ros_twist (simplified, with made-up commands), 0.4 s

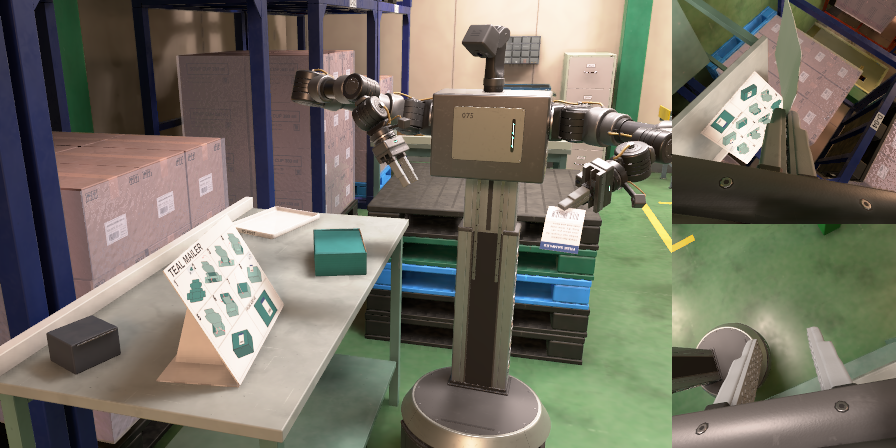R 506 -153 1201, 9 56 -82, 99 -16 0, 44. L 713 245 1217, 66 -65 -39, 47 -4 88, 0. Base. Camera 2109 236 1589, -89 -33 -30, -35 94 -1

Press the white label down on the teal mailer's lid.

right_twist: {linear: {x: -0.001, y: -0.002, z: 0.000}, angular: {x: 0.00, y: 0.00, z: 0.00}}
right_gripper: {position: 0.044}
left_twist: {linear: {x: 0.002, y: -0.003, z: -0.001}, angular: {x: 0.00, y: 0.00, z: 0.00}}
left_gripper: {position: 0.000}
cmd_vel: {linear: {x: -0.002, y: 0.000}, angular: {z: -0.360}}
